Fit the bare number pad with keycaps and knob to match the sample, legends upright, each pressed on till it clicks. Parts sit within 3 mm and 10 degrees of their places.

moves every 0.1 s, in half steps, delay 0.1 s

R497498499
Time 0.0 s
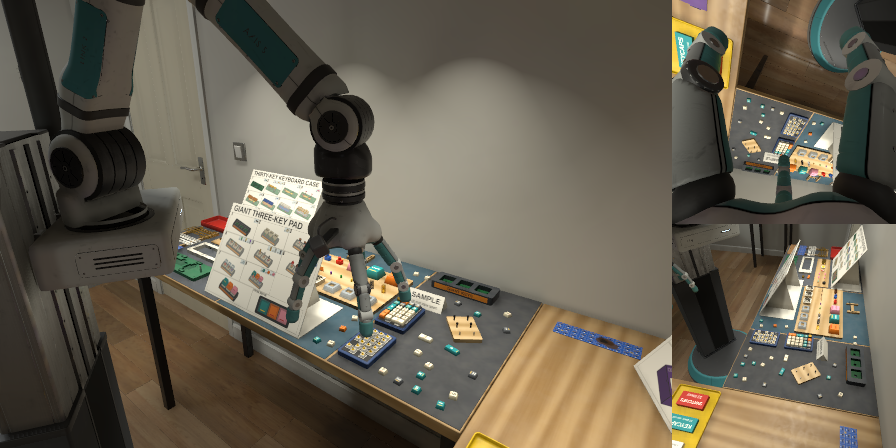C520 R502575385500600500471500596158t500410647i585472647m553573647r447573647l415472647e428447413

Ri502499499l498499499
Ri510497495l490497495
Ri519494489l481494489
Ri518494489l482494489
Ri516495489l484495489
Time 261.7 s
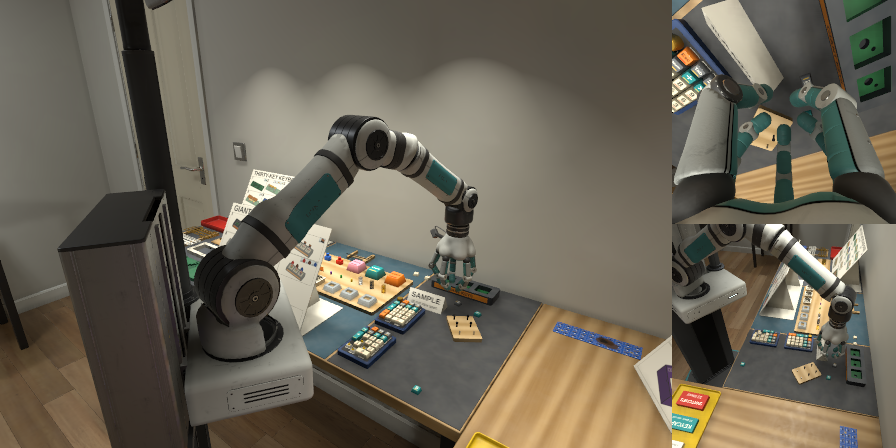C520 R580637508500600500586500450035t500471646i523493646m514519646r486519646l478493646e510528450

Rt500511494i480507489m488483489r513483489l520507489
Rt500501501i500500501m500500501r500500501l500500501
Rt500501502
R499496498t500498503m506508505r494508505l490497505
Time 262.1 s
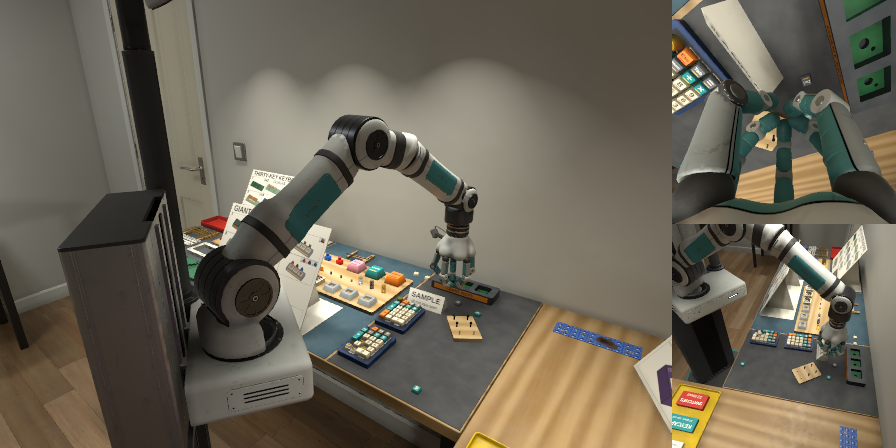C520 R580637508500600500586500449017t500478644i513496643m508511643r492511643l487496643e510528450

Rt500503498i497501498m498497498r502497498l503501498
Rt500502500i502499500m501501500r499502500l498500500
hold
Ri504499502l496499502
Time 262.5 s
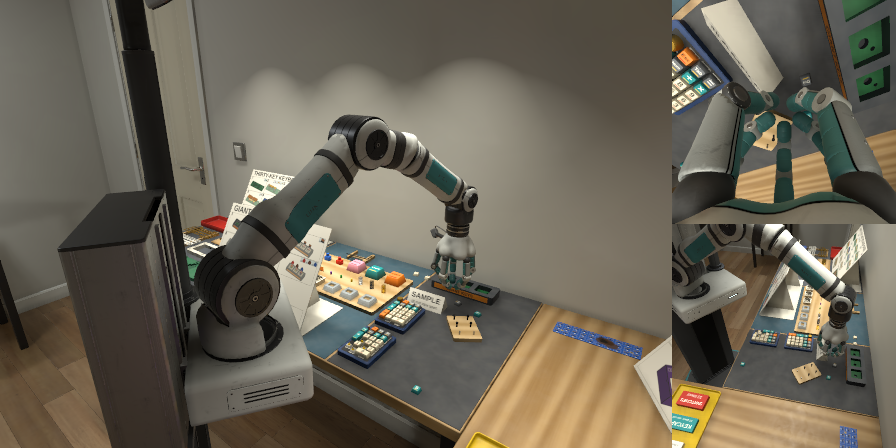C520 R580637509500600500586500449023t500478645i518494645m511515645r489515645l483494645e510528450

B500501500
Rm501501501 B498505500
B493514500
B489524499
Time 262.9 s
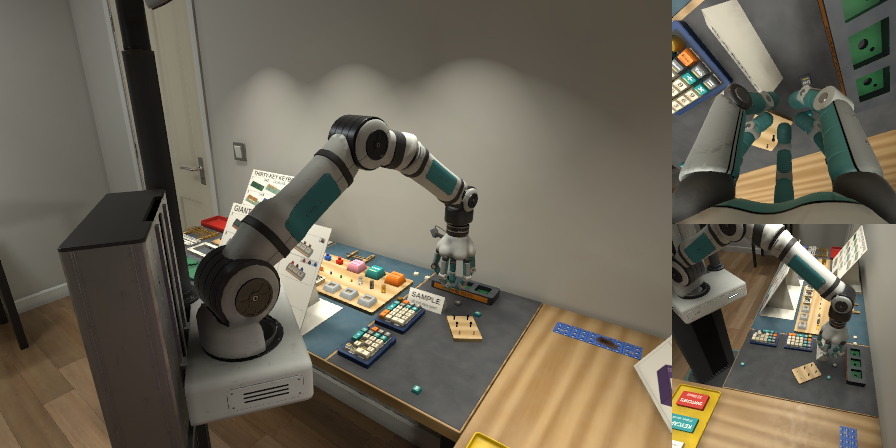C520 R580637509499600500586501449028t500478646i521493647m513517646r488518646l480494647e508528452

R494496501 B485533499
B482539500
B480544500
B480545499
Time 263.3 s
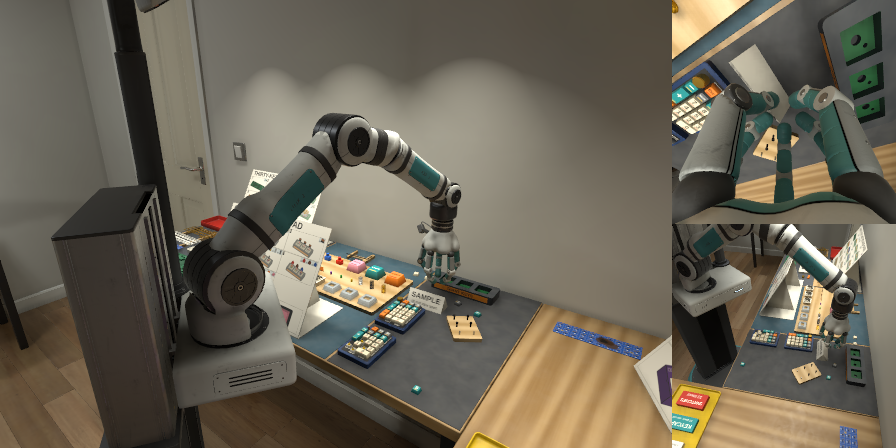C520 R568637522500600500586500449028t500478646i521493647m513518647r488518646l480494647e496527466

B480544499
B481541499
B484535499
B487528500
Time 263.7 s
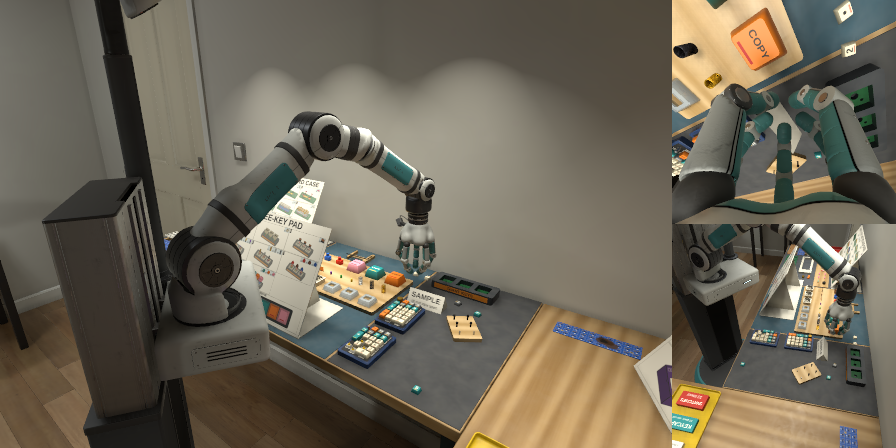C520 R555637537500600500586500449028t500478646i521493647m513518647r488518646l480494647e484527480

B491519500
B496509500
hold
hold
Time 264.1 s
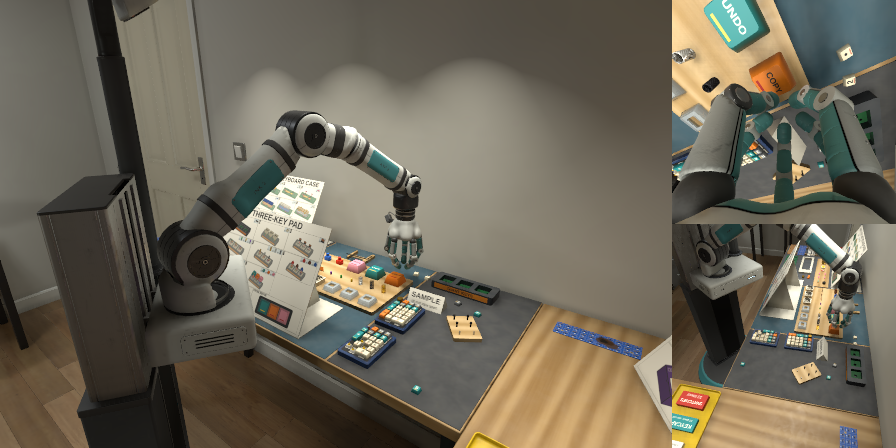C520 R550637543500600500586500449028t500478646i521493647m513518647r488518646l480494647e480527485

hold
hold
hold
hold
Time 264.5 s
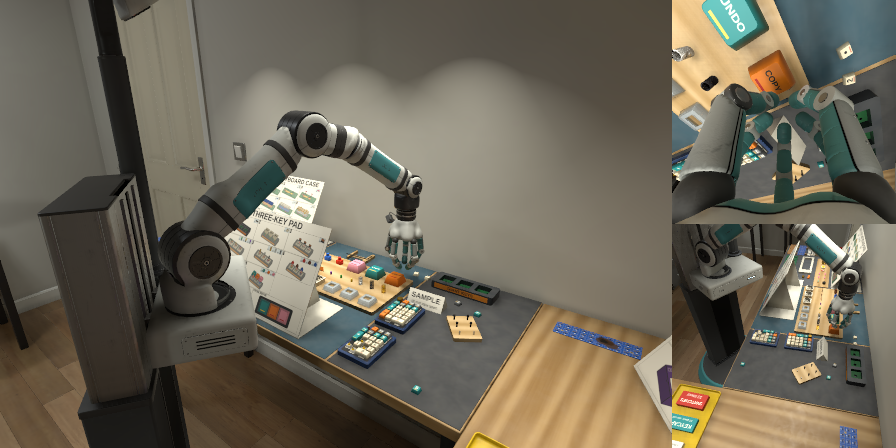C520 R550637543500600500586500449028t500478646i521493647m513518647r488518646l480494647e480527485

hold
R504498503
R510500515
R529508539502500499500
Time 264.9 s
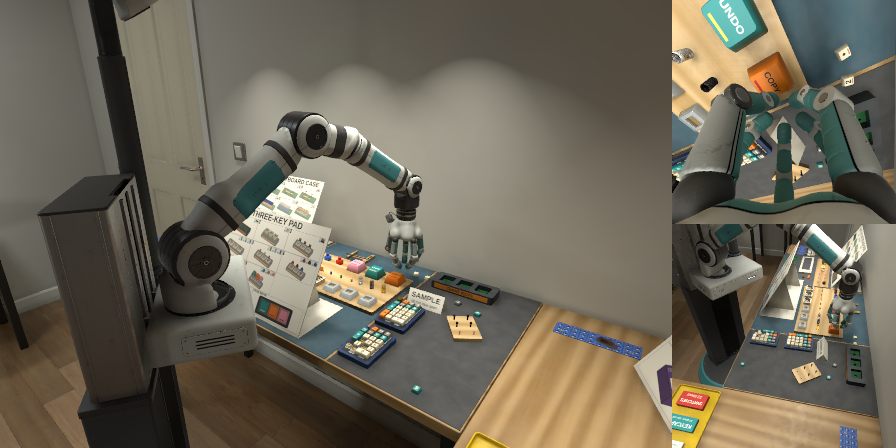C520 R551637544500600500586500449028t500478646i521493647m513518647r488518646l480494647e481529486

R546516562503498496500
R551524568504498495500
R548530565505500497500
R536534547505500497500
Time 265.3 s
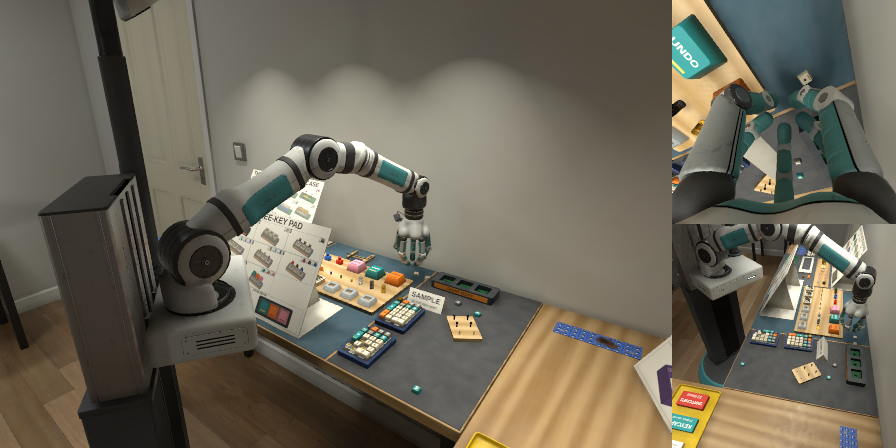C520 R562642559501600502586500449028t500478646i521493647m513518647r488518646l480494647e488548494

R520538526506500495500
R509524509
hold
R499498498
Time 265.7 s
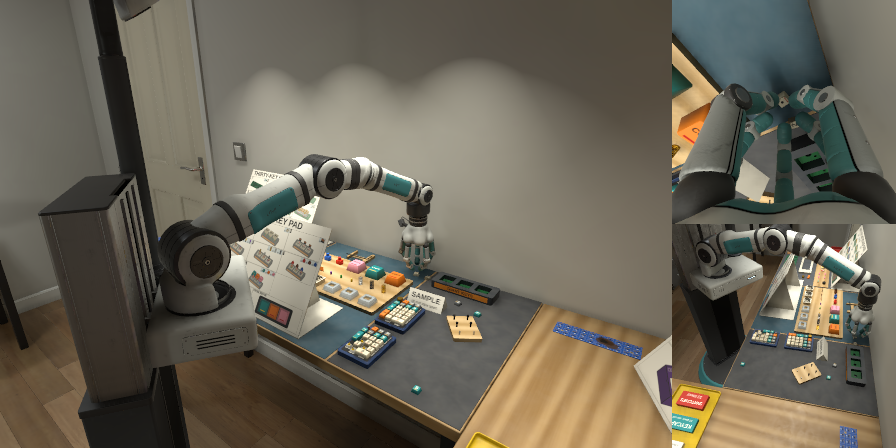C520 R565648563503600505586499449028t500478646i521493647m513518647r488518646l480494647e489555495

hold
hold
R498506496
R498516496500498500500
